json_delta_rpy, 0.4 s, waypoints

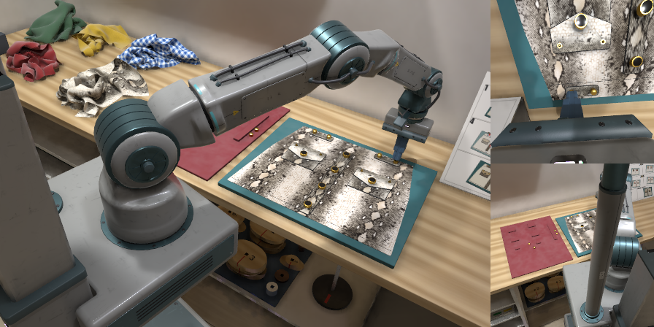R 735 -175 45, 0 0 -100, -20 98 0, 0. Base. Camera -211 -485 712, 58 53 -62, 70 -72 4

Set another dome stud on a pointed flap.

{"arm": {"position": {"x": -30.7, "y": 54.6, "z": 33.0}, "rotation": {"roll": -0.1, "pitch": -0.2, "yaw": 0.0}, "grip": 0.25}, "base": {"forward": -0.1, "left": 0.0, "turn_left": 0.0}}
